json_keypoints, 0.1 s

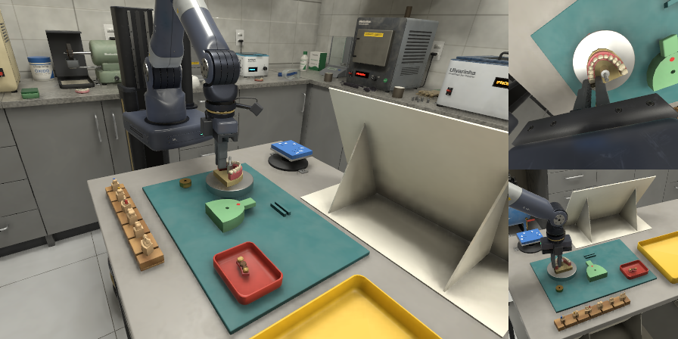R 531 -83 68, -2 1 -100, 95 -31 -2, 11. Camera 1068 -458 375, -66 60 -45, 65 75 5
{"arm": {"points": [532.8, -84.5, 188.2, 516.1, -78.7, 68.5, 545.5, -88.2, 68.0]}}

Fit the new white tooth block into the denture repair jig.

{"arm": {"points": [534.2, -84.2, 186.0, 524.1, -80.0, 66.1, 543.2, -85.8, 65.9]}}
